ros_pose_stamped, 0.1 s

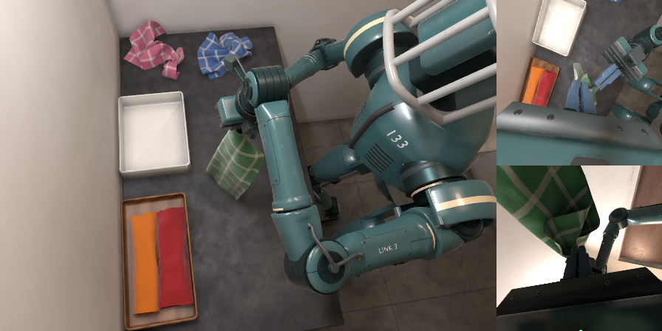R 388 -58 283, 44 82 38, -88 47 1, 2. L 431 -45 350, 18 -25 -95, -98 -17 -14, 4. Camera 511 372 1063, -12 -40 -91, -99 15 6
right_pose: {position: {x: 0.3882, y: -0.0583, z: 0.2832}, orientation: {x: -0.282, y: 0.481, z: 0.431, w: 0.709}}
right_gripper: {position: 0.0020}
left_pose: {position: {x: 0.4308, y: -0.0451, z: 0.3499}, orientation: {x: 0.748, y: -0.645, z: 0.152, w: 0.034}}
left_gripper: {position: 0.0042}

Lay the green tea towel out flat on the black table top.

right_pose: {position: {x: 0.3882, y: -0.0583, z: 0.2832}, orientation: {x: -0.282, y: 0.482, z: 0.431, w: 0.709}}
right_gripper: {position: 0.0012}
left_pose: {position: {x: 0.4308, y: -0.0451, z: 0.3509}, orientation: {x: 0.748, y: -0.645, z: 0.152, w: 0.034}}
left_gripper: {position: 0.0123}
